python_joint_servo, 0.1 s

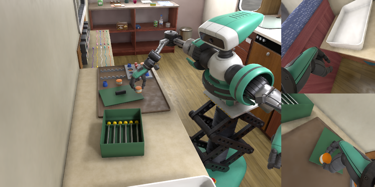R joints 118 82 -104 135 59 -70 65, 478 -261 68, 0 1 -100, 99 -11 0, 35, tips 15 22 124, 24 71 125, 7 72 125, -10 41 57, -21 41 52. L joints -30 57 89 126 67 -105 30, 308 549 204, 0 0 -100, -78 -63 0, 4, tips 15 -33 124, 16 -61 125, 6 -43 74, -10 -40 66, -21 -39 60. Torso joints 154. Base. Camera 870 850 779, -29 -79 -54, -94 34 0
right.servo_j([2.060, 1.435, -1.814, 2.348, 1.023, -1.221, 1.127])
right.gripper.move(0.035)
right.move_thumb(0.015, 0.022, 0.124)
right.move_index(0.024, 0.071, 0.125)
right.move_middle(0.007, 0.072, 0.125)
right.move_ring(-0.010, 0.041, 0.057)
right.move_little(-0.021, 0.041, 0.052)
left.servo_j([-0.515, 0.992, 1.559, 2.198, 1.177, -1.834, 0.517])
left.gripper.move(0.004)
left.move_thumb(0.015, -0.033, 0.124)
left.move_index(0.016, -0.061, 0.125)
left.move_middle(0.006, -0.043, 0.074)
left.move_ring(-0.010, -0.040, 0.066)
left.move_little(-0.021, -0.039, 0.060)
torso.move(0.154)
base.move(0.000, 0.000, 0.000)

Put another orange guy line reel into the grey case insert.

right.servo_j([2.046, 1.610, -1.788, 2.328, 1.083, -1.151, 0.914])
right.gripper.move(0.020)
right.move_thumb(0.016, 0.037, 0.121)
right.move_index(0.023, 0.066, 0.124)
right.move_middle(0.006, 0.064, 0.123)
left.servo_j([-0.515, 0.992, 1.559, 2.199, 1.176, -1.835, 0.517])
